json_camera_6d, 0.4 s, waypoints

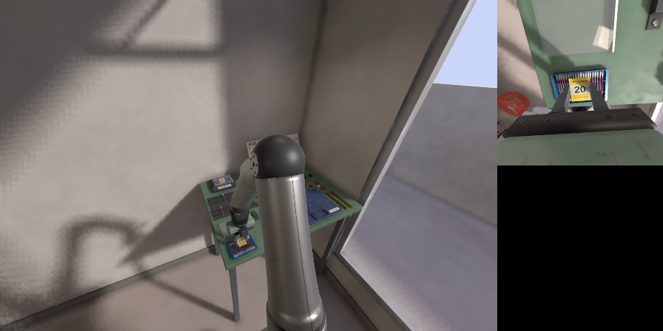R -35 333 746, 0 85 53, 90 -23 37, 38. Base. Camera 719, 0 -85 -53
{"arm": {"position": [-0.035, 0.333, 0.746], "rotation": [-0.434, -0.476, 0.765, 0.901, -0.231, 0.367], "gripper": 0.038}, "base": [0.000, 0.000, 0.000]}

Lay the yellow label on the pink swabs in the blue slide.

{"arm": {"position": [-0.031, 0.357, 0.750], "rotation": [-0.434, -0.473, 0.767, 0.901, -0.221, 0.373], "gripper": 0.043}, "base": [0.000, 0.000, 0.000]}
